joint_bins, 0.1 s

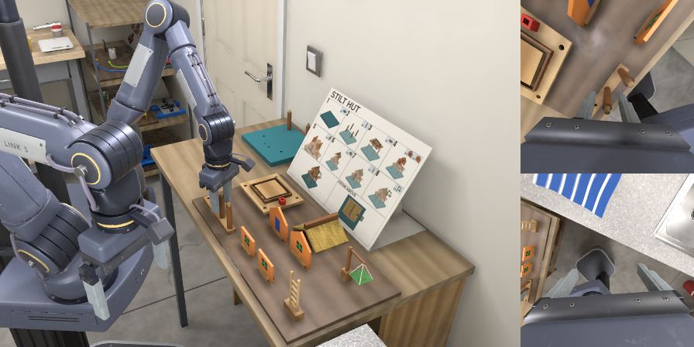R joints 23 -12 2 96 -18 88 9, 290 -403 303, 0 0 -100, -50 -87 0, 110. L joints 0 25 24 124 -40 48 23, 345 122 72, 0 0 -100, -49 -87 0, 42. Torso joints 574. Base. Camera 511 -907 827, -5 84 -54, 100 6 0

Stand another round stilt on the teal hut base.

128 128 128 128 128 128 128 255 128 128 128 128 128 128 128 5 128 128 128 128
